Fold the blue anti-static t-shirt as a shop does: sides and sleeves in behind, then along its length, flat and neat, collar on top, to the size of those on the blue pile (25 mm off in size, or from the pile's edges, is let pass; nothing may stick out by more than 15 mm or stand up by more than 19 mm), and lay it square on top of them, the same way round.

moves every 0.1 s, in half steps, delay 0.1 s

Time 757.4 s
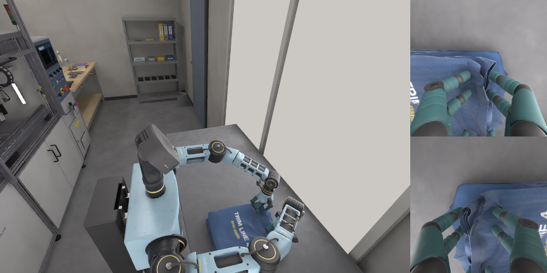C534 R587719370488599497404488476046t519469631i519531631m481532631r481469631e543649316 L577719410488599497596512523029t519523630i519478630m481479630r481521630e514643438

hold
R496496498502500496500 L496498500502500496500t500499500
R496498498502500496500
R498498498 L498498500502500496500
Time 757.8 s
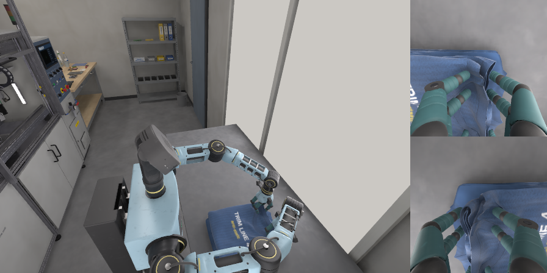C534 R587719370490599497403490476046t519469631i519531631m481532631r481469631e543647315 L577719410490599497597510523029t519523631i519478631m481478631r481522631e514642439

R498498498500500496500
L498498500500500496500e502492498
R498500500502500496500 Le502496498
hold
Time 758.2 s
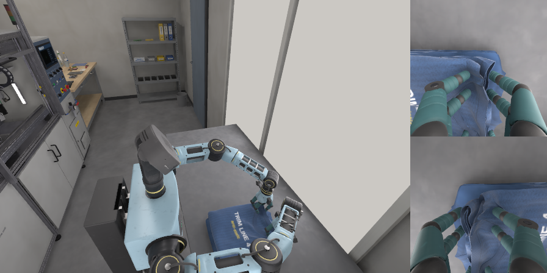C534 R587719370492600498403492476046t519469631i519531631m481532631r481469631e544646314 L577719410492600498597508524029t519523631i519478631m481478631r481522631e514642440

hold
R498498498
hold
hold
hold
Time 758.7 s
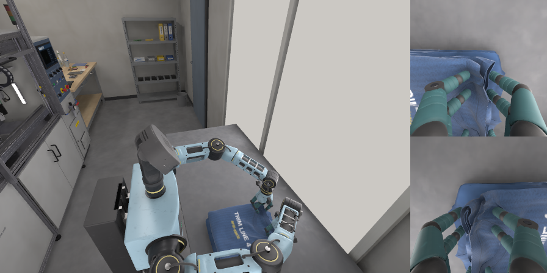C534 R587719370493600499403493476046t519469631i519531631m481532631r481469631e544646313 L577719410493600498597507524029t519523631i519478631m481478631r481522631e513641440

hold
R496498498
hold
hold
R496498498
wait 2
R500500498t500498500i500502500m500502500r500498500 L500500500502500498500
R502500500500500498500 L502500500502500496500t500502500i500498500m500497500r500503500
R504502500500500496500 L504502500502500496500t500507500i500493500m500492500r500508500
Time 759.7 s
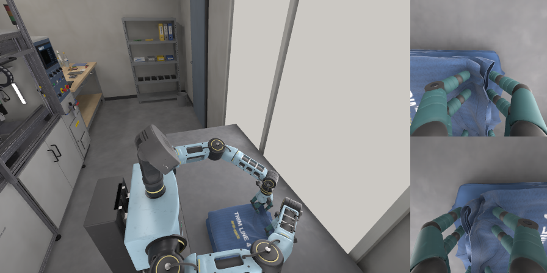C534 R587719370493600499403493476047t519468631i519532631m481532631r481468631e544646312 L577719410494600498597507524029t519523631i519478631m481478631r481522631e513641440

R506502502502500494500 L504502502502500494500t500510500i500490500m500489500r500511500
R506502502502500494500 L506502502502500494500
R506500502502500494500 L508500502502500494500
R508500502502500494500 L508500502502500494500i500497500
